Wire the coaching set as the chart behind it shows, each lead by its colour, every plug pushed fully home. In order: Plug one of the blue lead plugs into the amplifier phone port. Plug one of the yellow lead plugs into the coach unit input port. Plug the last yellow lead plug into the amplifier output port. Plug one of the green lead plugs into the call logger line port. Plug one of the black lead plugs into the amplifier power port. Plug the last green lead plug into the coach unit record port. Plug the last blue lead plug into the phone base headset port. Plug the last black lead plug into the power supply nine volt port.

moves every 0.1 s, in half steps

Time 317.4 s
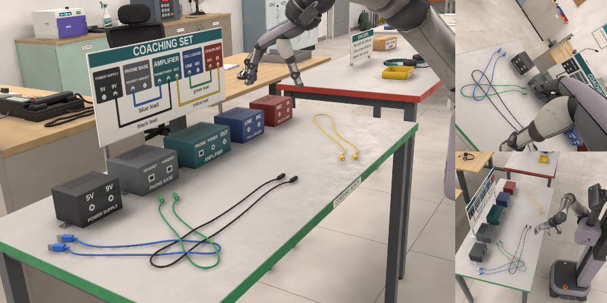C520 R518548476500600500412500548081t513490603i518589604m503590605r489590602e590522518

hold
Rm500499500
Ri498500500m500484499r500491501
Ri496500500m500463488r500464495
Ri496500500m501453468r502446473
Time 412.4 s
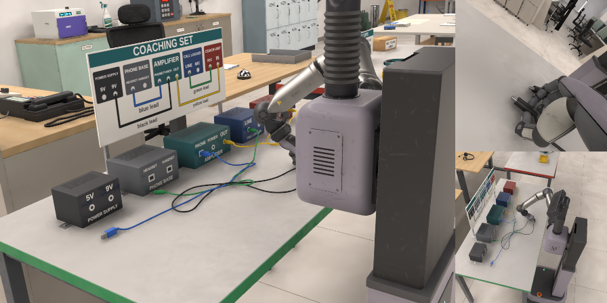C520 R549638590517597520575500434003t515527590i515548591m505537562r492534555e579554580

Rt500504498i501495497
Rt502516491i503485489m500500498r500500498
Rt504526482i506477480m500500497
Rt504527480i506476478r500500497
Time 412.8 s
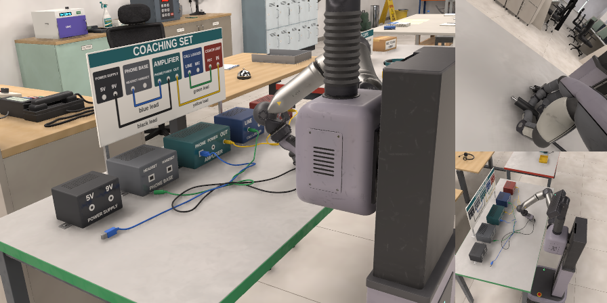C520 R549638590517597519575500434000t515529588i516546589m505537560r492534554e579554580

Rm500497493
Rt505526481r500500499
hold
hold
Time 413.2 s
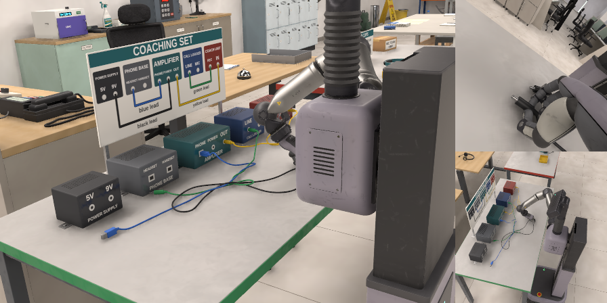C520 R549638590517597519575500434000t515530588i516547590m505534554r492534552e579554580

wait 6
R499494499
R496486498
R486468503500498500500
R472450505500496500500
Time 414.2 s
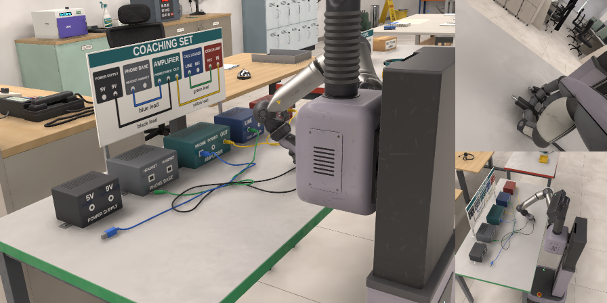C520 R548637590517597519575500434000t515530589i516547590m505534553r492534552e579553579

R455440507500486500500
R439438511501474499500
R430450514500454500500
R423464515500436500500
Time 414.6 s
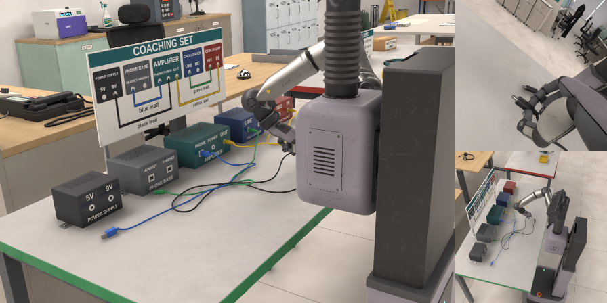C520 R540627592515597522583500444000t515530589i516547590m505534553r492534552e573548578

R423478515500420500500
R420486515500412500500
R420490515500408500500
R422492517501408501500
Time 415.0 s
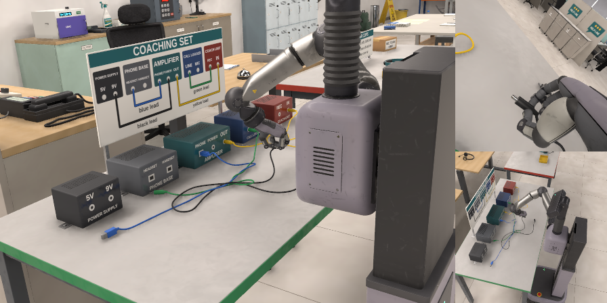C520 R527625595503597525599500487000t515530589i516547590m505534553r492534552e563544576

R423492515501408501500e473490492
R423492515501406501500e483492494
R422492517500406500500
R422492517500408500500
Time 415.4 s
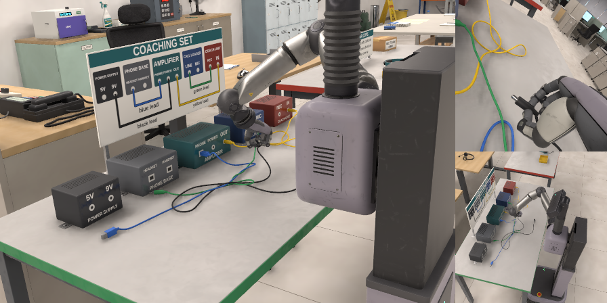C520 R515624598491597524594501533000t515530589i516547590m505534553r492534552e559542575

R427492517500414500500
R436492514501424501500
R452494510501440501500
R464496506501456501500
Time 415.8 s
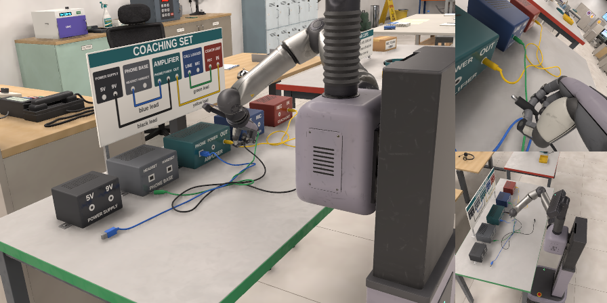C520 R502623601480597517566500575000t515530589i516547590m505534553r492534552e559541575

hold
R490498501500488500500
hold
hold
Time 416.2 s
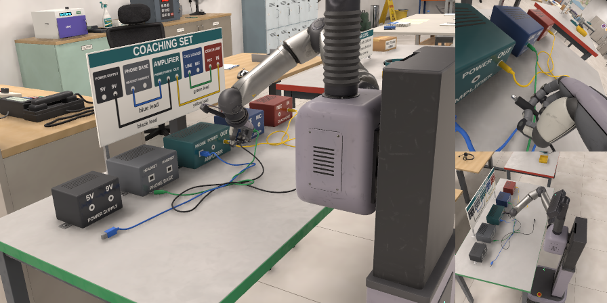C520 R500623601479597515557500582000t515530589i516547590m505534553r492534552e560541575

hold
R493504501500502500500
R484510510500504500500
R468522519500506500500
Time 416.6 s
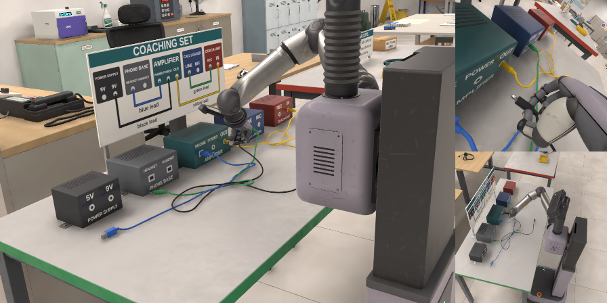C520 R499623602479597515558500582000t515530589i516547590m505534553r492534552e558542575

R456528529500508500500
R451532533501508501500
R451528533
R460518527501504501500
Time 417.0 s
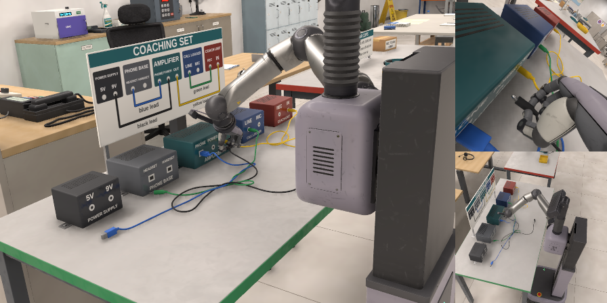C520 R491629608479597516561500579000t515530589i516547590m505534553r492534552e549546575

R468508519
R480502511
R489500505
R494498503
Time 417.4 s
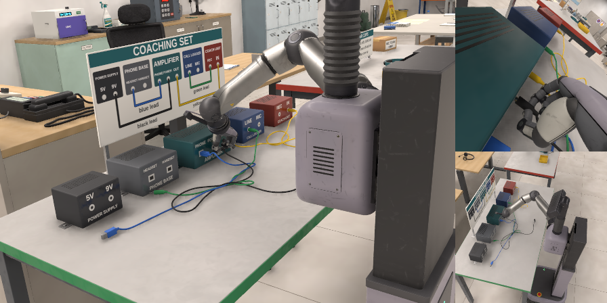C520 R488630610479596516562500578000t515530588i516547590m505534553r492534552e545548574

hold
hold
hold
R490498498
R483498500
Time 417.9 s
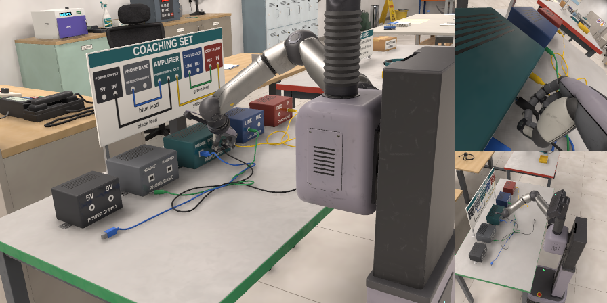C520 R487630610479596516562500578000t515530588i516547590m505534553r492534552e545548574

R476498501
R473496504
R472496505
R472498508
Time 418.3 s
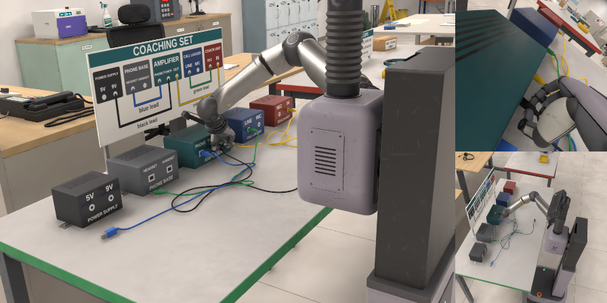C520 R486630611479596516563500578000t514531588i516548590m505534553r492534552e543549574

R473498506
hold
hold
hold
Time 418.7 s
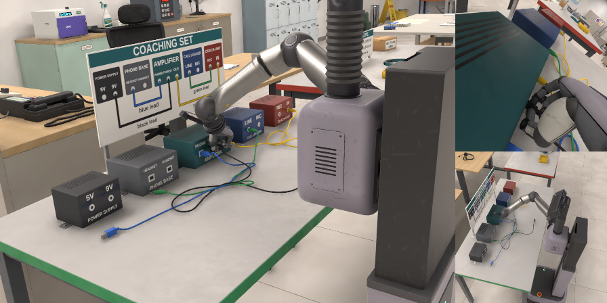C520 R485630611479596516563500578000t513533587i515550590m505534553r492534552e542550573

R489498500
R496498498
R504496496
R511492497i506477476m499499501
